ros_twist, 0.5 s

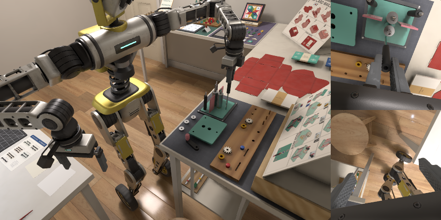R 300 -357 196, 0 0 -100, -79 -62 0, 110. L 373 321 193, 0 0 -100, -12 99 0, 15. Base. Camera 763 -420 715, -57 50 -65, 71 70 -8

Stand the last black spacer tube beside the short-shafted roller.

right_twist: {linear: {x: 0.000, y: 0.000, z: 0.000}, angular: {x: 0.00, y: 0.00, z: 0.00}}
right_gripper: {position: 0.110}
left_twist: {linear: {x: 0.000, y: 0.010, z: -0.015}, angular: {x: -0.06, y: -0.01, z: 0.00}}
left_gripper: {position: 0.000}
cmd_vel: {linear: {x: 0.000, y: 0.000}, angular: {z: 0.000}}
